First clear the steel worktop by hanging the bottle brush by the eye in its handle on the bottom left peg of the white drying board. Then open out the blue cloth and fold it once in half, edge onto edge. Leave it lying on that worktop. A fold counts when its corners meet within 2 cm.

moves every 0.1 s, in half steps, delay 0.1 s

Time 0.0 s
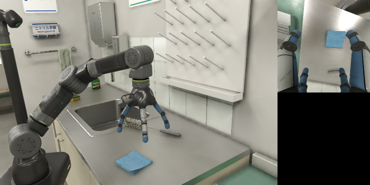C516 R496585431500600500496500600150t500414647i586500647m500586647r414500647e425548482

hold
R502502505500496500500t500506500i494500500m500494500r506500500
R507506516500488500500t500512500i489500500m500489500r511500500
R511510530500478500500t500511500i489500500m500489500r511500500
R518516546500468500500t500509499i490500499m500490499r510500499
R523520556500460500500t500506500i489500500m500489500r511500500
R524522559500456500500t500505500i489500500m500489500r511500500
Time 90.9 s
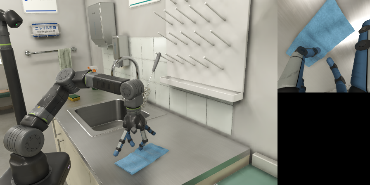C516 R488620460500600500430500571030t500477646i613500631m500523646r388500631e410555509

R500512500501500503500
R500524500
R500532500
R500528500502500501500
R500524500
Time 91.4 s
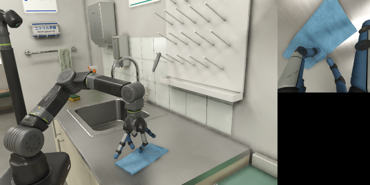C516 R487624460499600501430499571030t500477646i613500631m500523646r388500631e411556509

R500518500
R500512500
hold
R500502500
hold
hold
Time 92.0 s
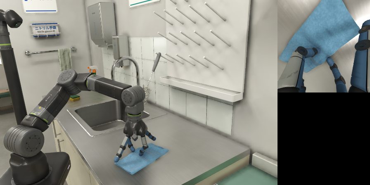C516 R488626460499600501430499571030t500477646i613500631m500523646r388500631e411557509

R501500498t500505500i502500498m500496500r497500498
R503500497
R504500495t500505500m500495500
R507500494t500505500m500495500
R505500493t500505500m500495500
R507500494501500503500t500505500m500495500
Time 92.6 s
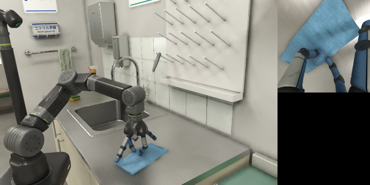C516 R488626459499600501430499571017t500484647i613500631m500517647r386500629e413557509

R504500495t500505500m500495500
R506500496t500505500m500495500
R504500495500500500500t500505500m500494500
R504500495t500505500m500494500
R504500495499500497500t500505500m500494500
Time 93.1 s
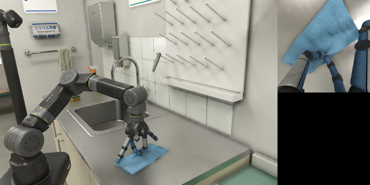C516 R489626458498600502430498571002t500492647i613500631m500510647r385500629e414557507

R504500495t500505500m500494500
R503500497t500507499m500491500
Rt500505498i502500498m500492497
Rt500512494i500500499m500484491r503500503
Rt500517491i497500503m500478487r506500505
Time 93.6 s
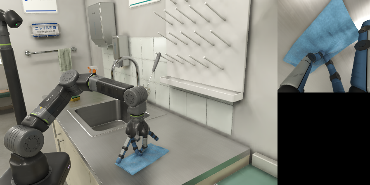C516 R490626458499600501430499571000t500493649i612500631m500508650r385500629e414557507

Rt500517491i494500505m500476486r506500505
Ri494500505r506500505
Ri494500504r506500505
R500500500i495500503r507500505
R503484499498500499500i496500503r506500504
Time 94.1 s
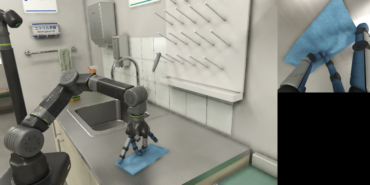C516 R490626458499600501430499571000t500494649i603500638m500509650r394500636e414557507

R504466495i494500504r504500503
R507450494r505500503
R507448492i499500501
R507462492i500500499r502500501
Rr502500501
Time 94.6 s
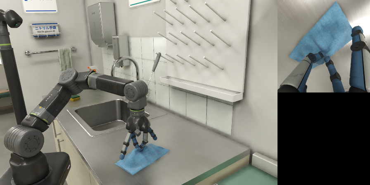C516 R491618457500600500430500571000t500494649i598500642m500509650r402500642e414555505

R501494498i499500500r503500501
Ri495500503
Ri494500503r503500501
Rr504500502
R499498502r505500502
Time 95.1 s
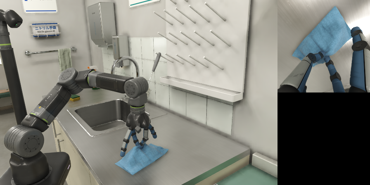C516 R491617456500600500430499571000t500494649i593500644m500509650r406500643e414555505

R495486507i497500501
R488470513
R482450519e475488509
R476436523
R474428528
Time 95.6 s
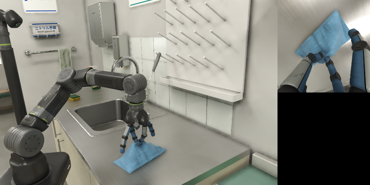C516 R489611458500600500430500571000t500494649i589500645m500509650r411500645e411553506

R474426526
R482422519500500500500
R491422507
R501428498
R504444495
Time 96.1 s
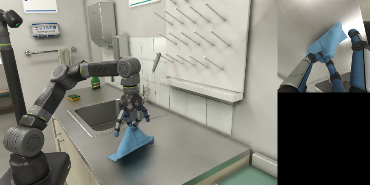C516 R485595462500600500430500571000t500494649i589500645m500509650r411500645e406548504

R506466496
R503484497
hold
hold
hold
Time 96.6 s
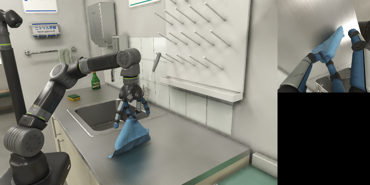C516 R486589462500600500430500571000t500494649i589500645m500509650r411500645e407547503

R511510489506500507500
R522522477514500514500
R538540459520500519500
R547552452523500522500
R551564447519500518500e586522420
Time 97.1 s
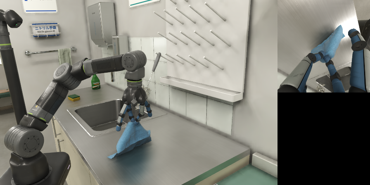C516 R490593458492599508430489571000t500494649i589500645m500509650r411500645e418549494

R551568447514500512500
R551570449510500508500
R551570449509500506500
R550570451505500504500
R547572452504500501500
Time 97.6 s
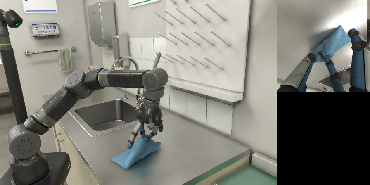C516 R501607447482597518432475569000t500494649i589500645m500509650r411500645e434558480

R547572452
R547572452
R543562457500500500500
R536550463
R522530477
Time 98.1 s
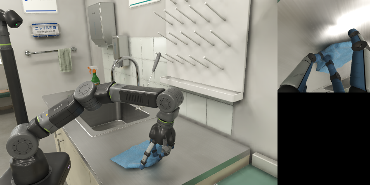C516 R511622437481596519432474569000t500494649i589500645m500509650r411500645e443568469

hold
R503502497
hold
hold
hold
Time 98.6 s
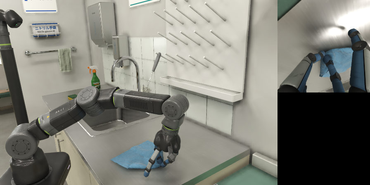C516 R513625434482597519432474569000t500494649i589500645m500509650r411500645e444570467

Rt500511493i505500498m500483489r495500498
Rt500497496i514500493m500498494r484500492
Rt500485498i518500489m500512497r477500486
Rt500483499i514500491m500515498r482500487
Rt500486500i513500491r489500491
Rt500495500i509500493r496500496
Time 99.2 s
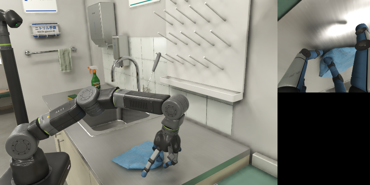C516 R513625434482597519432474569023t500480647i607500635m500519646r390500633e444570467

Rm500503500r496500496
Rr497500497
Rr498500498
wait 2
R500484500494500493500
R500466500487500488500r497500498
